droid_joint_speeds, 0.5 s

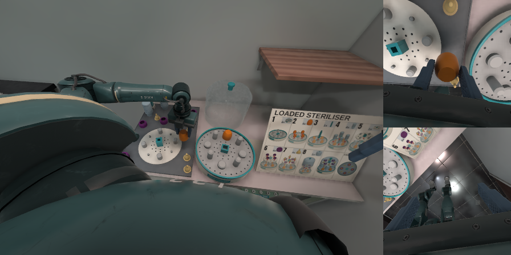R joints 106 52 -87 112 -75 101 -118, 404 -213 357, 0 0 -100, 0 -100 0, 110. L joints 55 68 -69 119 -106 86 68, 370 297 137, -1 0 -100, 33 -94 0, 45. Torso joints 492. Base. Head 36 49. Camera 92 47 597, 53 39 -75, 59 -80 0

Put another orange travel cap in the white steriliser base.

[0.00, 0.00, 0.00, 0.00, 0.00, 0.00, 0.00, 0.00, 0.19, -0.69, -0.09, -0.32, -0.09, 0.22, 0.31, 0.63, -0.001, 0.000, 0.000, 0.000, 0.00, 0.00]
